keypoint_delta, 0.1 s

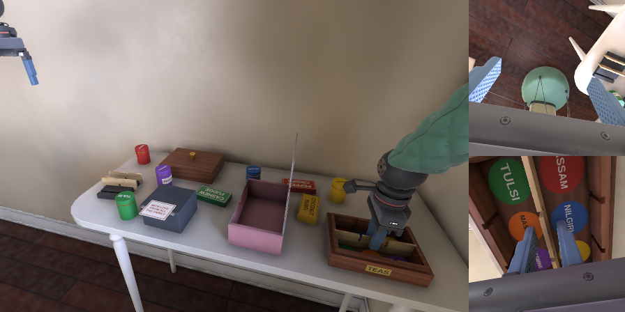R 354 462 425, 0 100 0, 26 0 96, 26. L -684 154 764, 0 100 0, 100 0 1, 110. Base. Camera 505, 1 47 88, 100 -1 0

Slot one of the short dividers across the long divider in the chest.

R500498500 L500500500 B500500500
